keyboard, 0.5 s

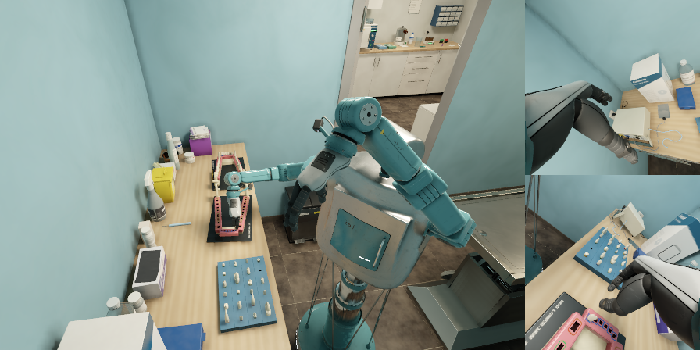R -127 980 957, 1 100 -1, 2 -1 -100, 11, tips 16 29 125, 15 65 126, 6 44 69. L 94 415 447, -5 100 -5, 68 8 73, 96, tips 15 12 123, 21 -106 124, 4 -106 125. Base. Camera 1108, 0 58 81, 100 1 0

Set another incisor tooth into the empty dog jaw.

R> d53 r6 s121 i1 q3 x1 thumb 0 1 0 middle 0 0 2
